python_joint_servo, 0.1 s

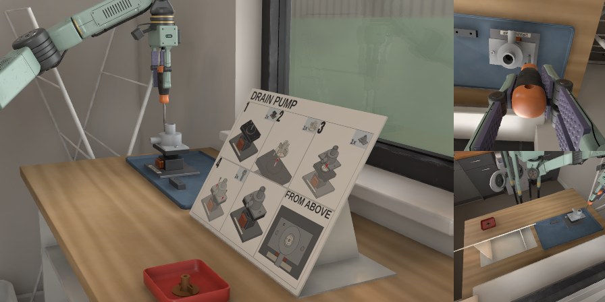R joints -46 111 70 69 76 115 157, 775 87 247, 0 0 -100, 12 99 0, 31. Torso joints 618. Base. Camera -21 -1272 403, 58 78 -22, 80 -60 0
arm.servo_j([-0.809, 1.944, 1.219, 1.204, 1.322, 2.014, 2.745])
arm.gripper.move(0.031)
torso.move(0.618)
base.move(0.000, 0.000, 0.000)

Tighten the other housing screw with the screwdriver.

arm.servo_j([-0.805, 1.954, 1.224, 1.194, 1.315, 2.014, 2.654])
arm.gripper.move(0.000)
